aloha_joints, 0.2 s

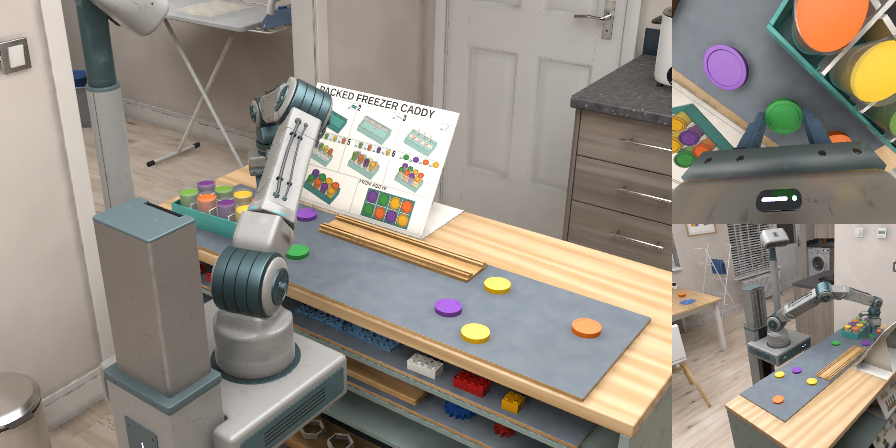R joints -18 52 40 73 -34 67 11, 542 396 35, 0 -1 -100, -76 65 -1, 53. Torso joints 490. Base. Camera -840 -948 910, 69 57 -44, 63 -78 -2
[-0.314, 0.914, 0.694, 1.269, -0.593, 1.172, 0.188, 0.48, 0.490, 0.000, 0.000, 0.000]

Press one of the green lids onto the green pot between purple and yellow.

[-0.322, 0.862, 0.710, 1.235, -0.559, 1.248, 0.176, 0.36, 0.490, 0.000, 0.000, 0.000]
